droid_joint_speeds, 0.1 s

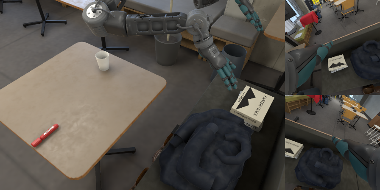R joints -9 64 3 121 53 -68 42, 463 -376 939, -8 20 -98, 98 -18 -12, 28, tips 55 104 74, 27 140 101, 5 154 102, -17 145 97. L joints 16 -1 -39 121 -8 -107 49, 434 -7 963, -9 -19 -98, -98 -16 12, 28, tips 56 -104 74, 26 -140 101, 4 -154 102, -18 -145 97. Torso joints 378. Base. Camera 624 -1078 1507, -40 56 -72, 82 58 0

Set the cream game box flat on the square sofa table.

[0.87, -0.52, -0.75, -0.29, -0.15, -0.39, 0.53, 0.70, 0.000, 0.000, 0.000, 0.000, 0.000, 0.000, 0.000, 0.000, 0.000, 0.000, 0.000, 0.000, 0.14, 0.33, 0.34, -0.25, 0.70, 0.27, 0.50, 0.71, 0.000, 0.000, 0.000, 0.000, 0.000, 0.000, 0.000, 0.000, 0.000, 0.000, 0.000, 0.000, -0.002, 0.000, 0.000, 0.00]
